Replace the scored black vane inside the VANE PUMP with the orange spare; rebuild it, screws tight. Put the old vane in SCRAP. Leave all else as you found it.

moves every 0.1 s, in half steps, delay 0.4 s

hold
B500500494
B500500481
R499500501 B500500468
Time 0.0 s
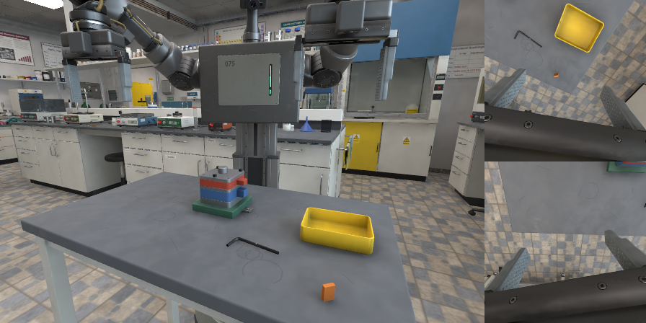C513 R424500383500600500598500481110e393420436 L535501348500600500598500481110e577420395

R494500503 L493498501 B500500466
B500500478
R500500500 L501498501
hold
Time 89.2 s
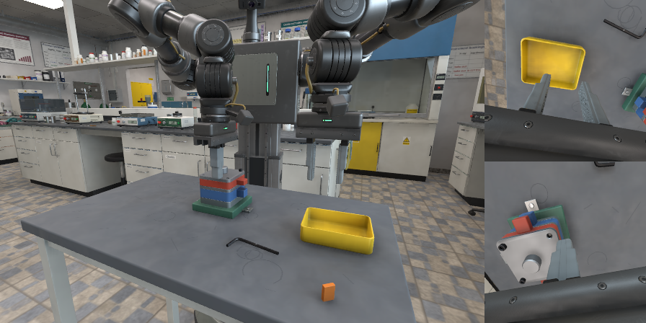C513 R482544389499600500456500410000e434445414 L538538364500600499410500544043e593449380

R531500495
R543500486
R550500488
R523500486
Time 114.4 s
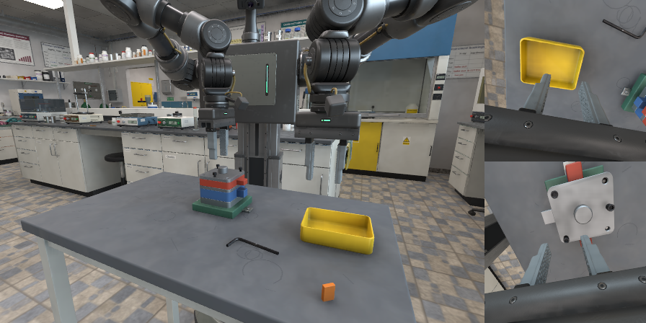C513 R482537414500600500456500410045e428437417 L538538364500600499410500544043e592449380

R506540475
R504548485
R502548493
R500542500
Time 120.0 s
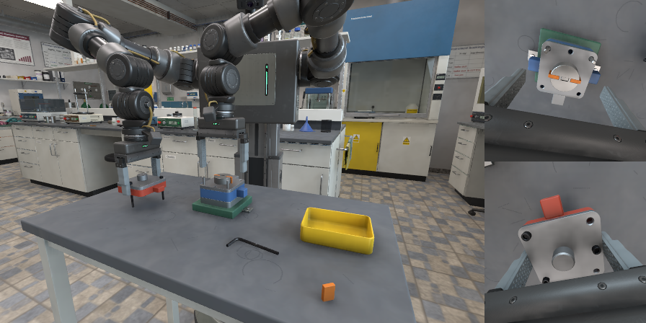C513 R430557406500600500456501410092e386452430 L485543403500600500410500544110e537448382

R500522500 L500516503500500500460
R503508503 L500502503499500501460
R503496503499500501518 L501498504499500501490
R500502503 L503498503500500500490
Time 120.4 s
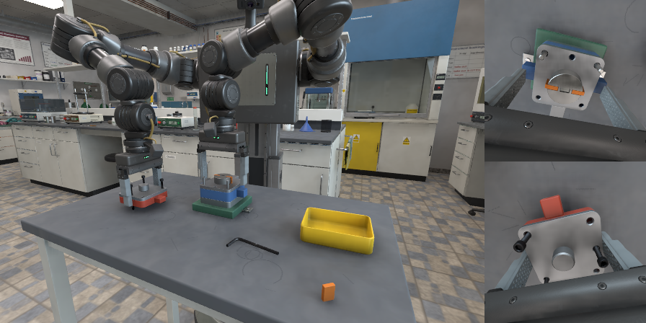C513 R431565406500600501456501410092e386459429 L485552403500600500410500544105e535454381

R500502503 L500498503500500500490
hold
hold
hold
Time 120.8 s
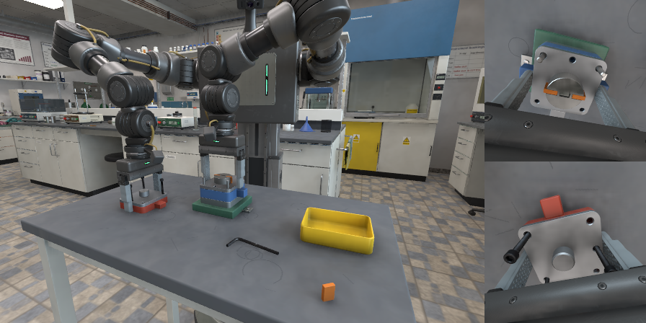C513 R431568406500600500456500410092e386463428 L485553403500600500410500543090e534456381

hold
hold
hold
R501498501
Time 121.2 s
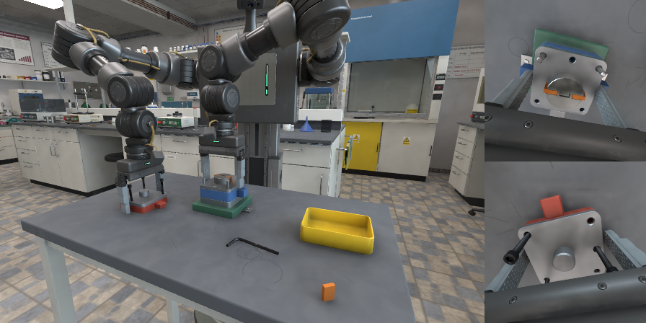C513 R431568406500600500456500410110e386463428 L485553403501600500410500543090e534456381

R503498503
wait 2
R501496501 L500494503
R499480501 L500480503
R499460501 L501462501
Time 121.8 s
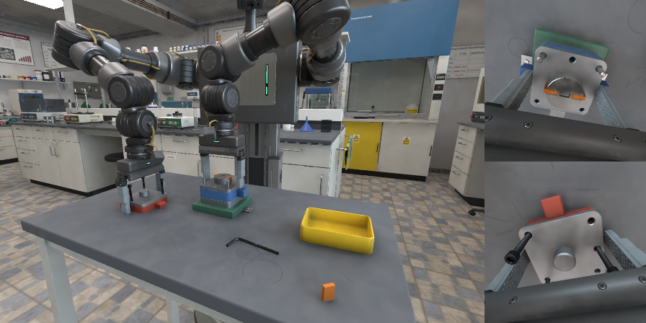C513 R431568406500600500456500410110e386463428 L485553403500600500410500543090e534456381

R501434501 L504442501
R504416501 L511434503
R511416500 L534438500
R527424499 L561452497e562460492
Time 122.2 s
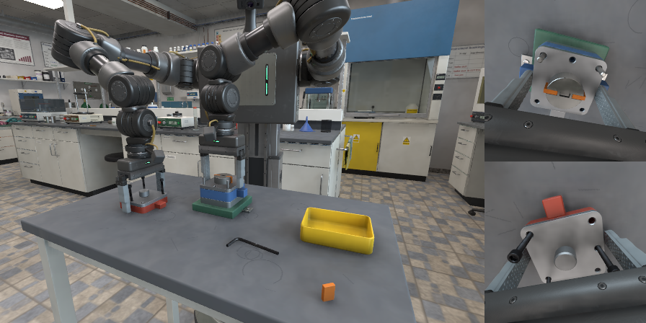C513 R431567406500600500456500410110e386462428 L485553403500600500410501543090e534456381

R557446495 L591478493e585478484
R585464493 L610500490e599494482
R606480492 L619514490e608506482
R612488492 L616516490e608512487
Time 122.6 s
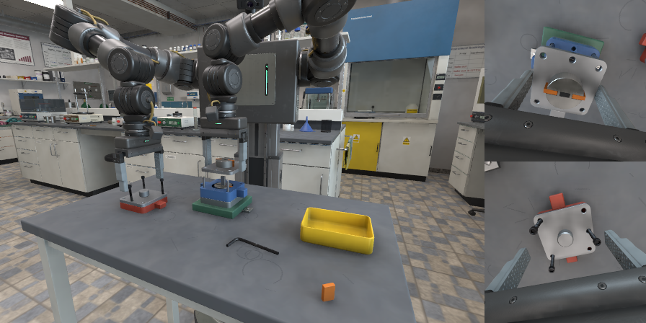C513 R432552407500600500456500410110e385451431 L488541403500600499410501543090e539447382

R612494494 L610526493e605522490
R612498494 L606540494e600536494
R610500493 L595556494500500500500e592550497
R608504493 L584568494e578562500
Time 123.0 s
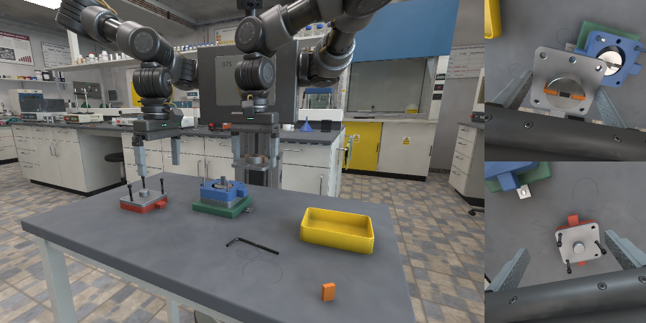C513 R447543405500600500456500410110e397445425 L508540401500600500410500544090e559445378

R589520494 L557578495e551574498
R564540497 L531582498e524572496
R533554499 L508566500
R510558499 L499540501
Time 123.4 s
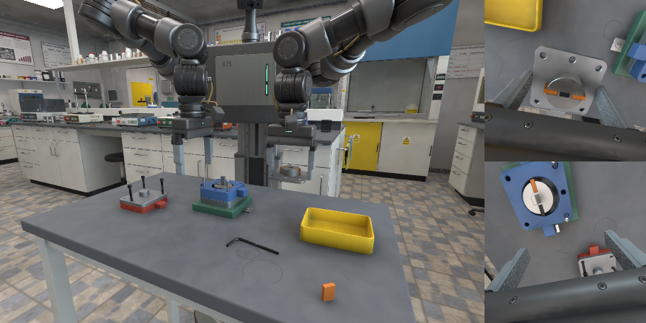C513 R470543404499600500456500410110e418445417 L530549400500600500410500544090e580453377

R500552500 L496516501
R500542503 L499502501
R500524503
hold
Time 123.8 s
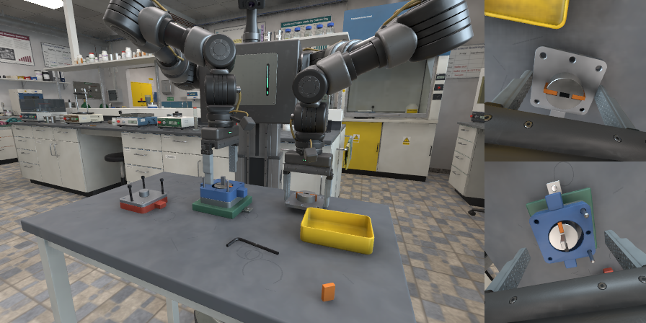C513 R485550403499600500456500410110e432451412 L539566399500600500410500543090e587468376

hold
R500498500499500499460 L499500501500500500520
R500498500500500500460
R500500500500500500460
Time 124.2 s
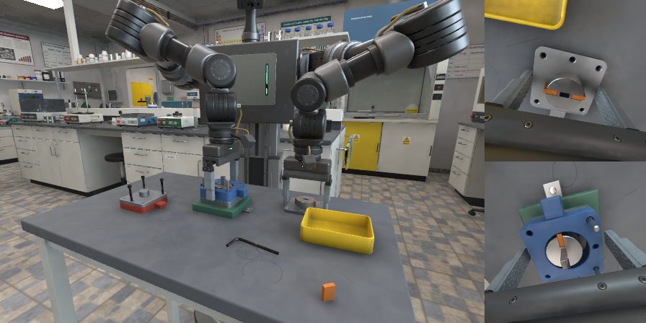C513 R485559403500600500456500410110e433458411 L539568399500600500410500544090e586470376

R500500500500500500460
R500500503500500500490
R500500503500500500490
R500500503500500500490
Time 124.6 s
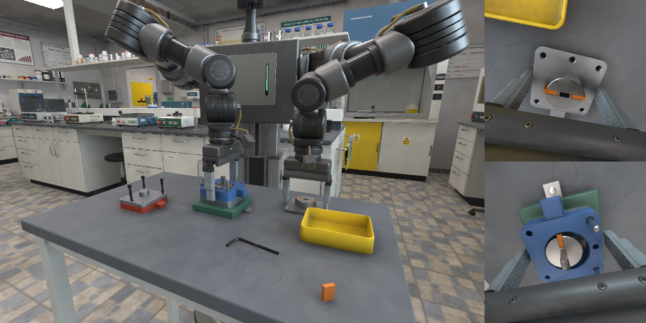C513 R485558403500600500456500410100e433458411 L539568399500600500410500543095e586470376

hold
hold
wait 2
R500482500 L500478500
R500464500 L499454501500498500460
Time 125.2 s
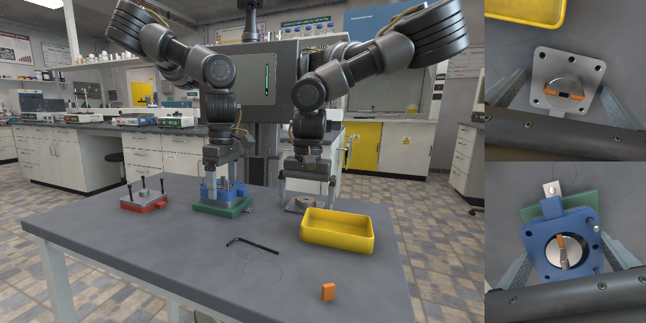C513 R485558403500600500456500410092e433458411 L539568399500600500410500544110e586470376

R501444501e496450510 L491434503500494500460
R500434503 L482430507500486500460
R499422501 L470438507500480500460
R492424497 L466456505500476500460
R472432488 L463464505500474500460
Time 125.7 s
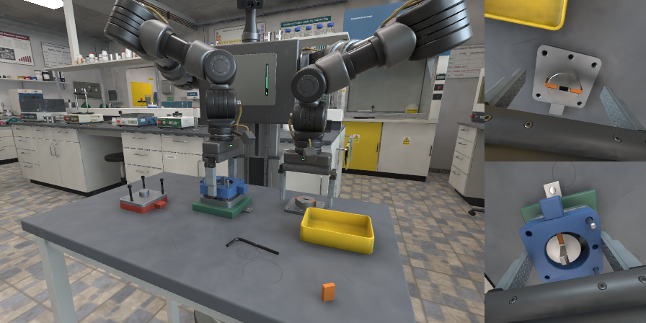C513 R485555403500600500456500410092e433456411 L538562399500600500410500543106e587466376

R449448480 L462466507500472500463e456460504
R424468468 L459468507500470500500e456464504
R404486459 L455474508500468500500
R395498455 L452480508500466500500
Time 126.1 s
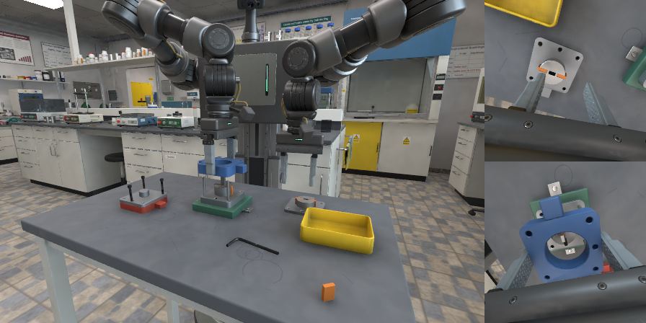C513 R484541402500600500456500410092e431445414 L532551400500600500404500529050e582456376

R395500452 L450486506500464500500
R395498455 L449492508500462500500
R396496456 L448496509500460500500
R396496456 L446498511500458500500
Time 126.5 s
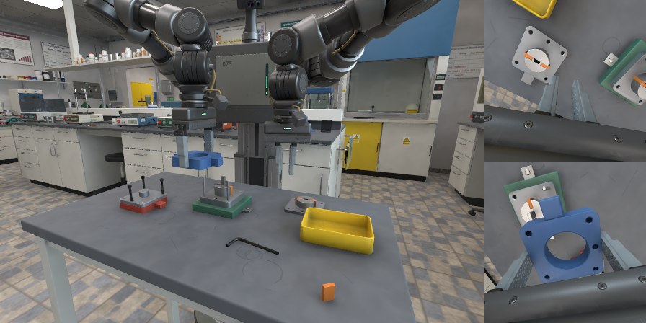C513 R467537395500600500457500410092e419441418 L524545401500600499400500507020e574449377

R402496456 L445500509501460501500
R421496465 L446500508501460501500
R445494475 L446500508500458500500
R476494490e496496504 L448498509499458501500e446498511
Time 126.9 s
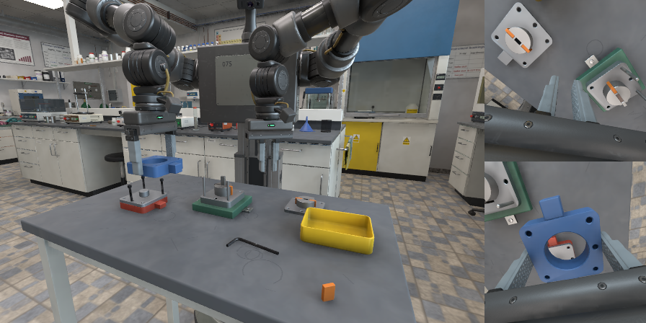C513 R445538385500600500457500410092e405442422 L513543402500600500402500479020e562447377

R493492498e501494501 L446498511499460501500e448498512
Re503494500 L446498511499460501500e450502512
L446500511500460500500e452506511
L446500508500458500500e452506513
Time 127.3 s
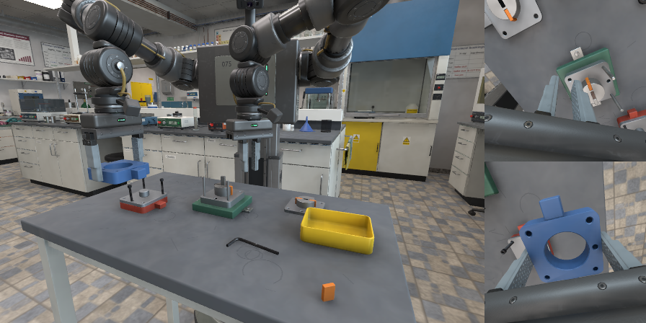C513 R430539378500600500456500410092e398444425 L501544403500600500413500451020e551448378

L445500506500458500500
L448498509500460500500
L452500508499464501500
L465506507499474501500
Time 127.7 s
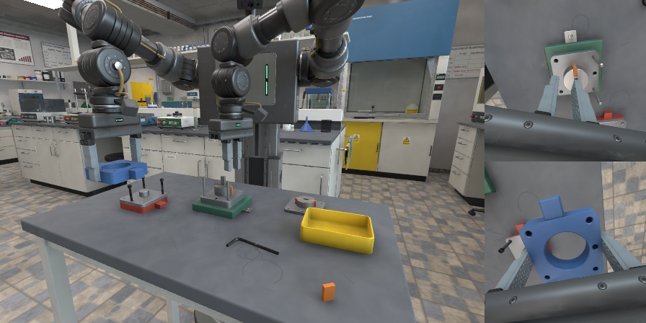C513 R430539378500600500456500410092e398444425 L490544405500600500430500428020e541449381

L482512504499486501500
L494510503
L500504503501498501500
hold
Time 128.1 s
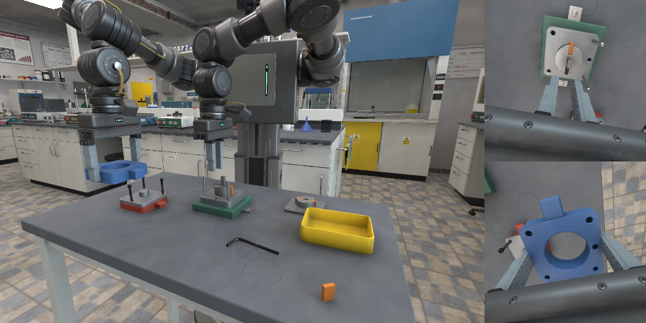C513 R430539378500600500456500410092e398444425 L479544406500600500453500412020e531450384

L501498501500500500500
hold
hold
hold
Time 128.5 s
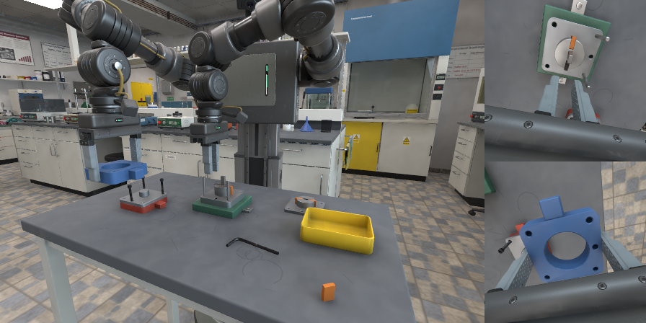C513 R430539378500600500456500410092e398444425 L477546407500600500457500410020e529453384

L503498503
hold
hold
hold
L500514503
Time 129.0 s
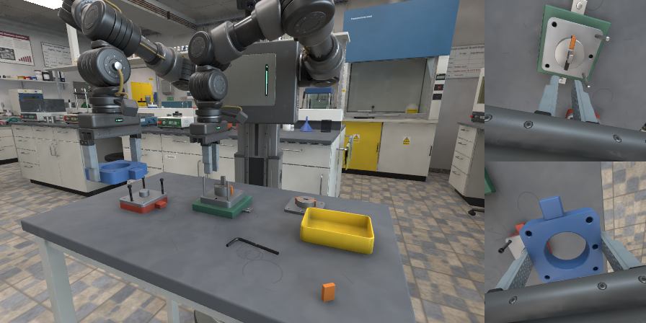C513 R430539378500600500456500410092e398444425 L477546407500600500457500410020e529453384

L501530501
L503544503
L501546501
L501544501
L501538501
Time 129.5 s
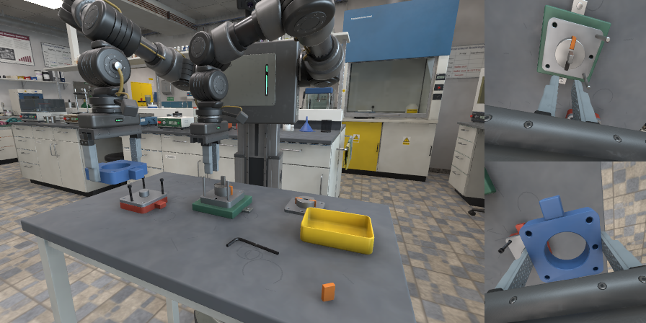C513 R430539378500600500456500410092e398444425 L477546407500600500457500410020e529453384

L503522503
hold
hold
L500498503500500500480
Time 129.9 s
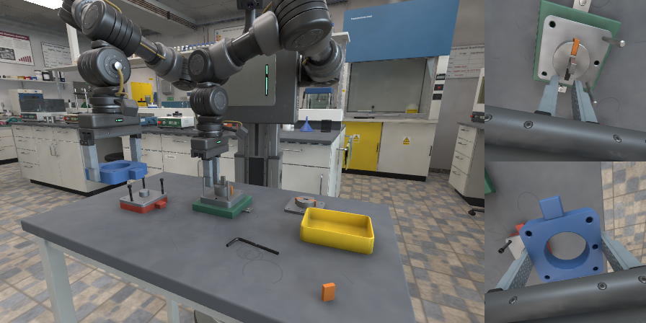C513 R430539378500600500456500410092e398444425 L477555407500600500457500410020e527461383

hold
hold
hold
hold
hold
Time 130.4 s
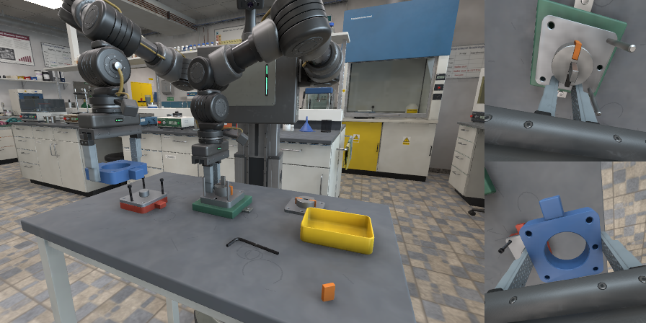C513 R430539378500600500456500410092e398444425 L478559407500600500457500410020e527463383

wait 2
L501482501
L501464501e503470503
L501448501e508452503
L504442501
L516444493
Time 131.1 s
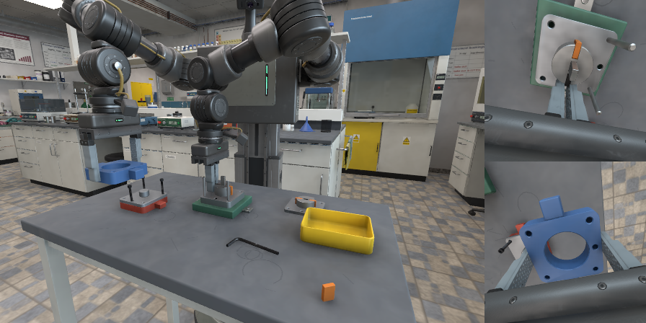C513 R430539378500600500456500410092e398444425 L477559407500600500457500410005e527463383

L531450481
L558468465
L583486450
L596500443
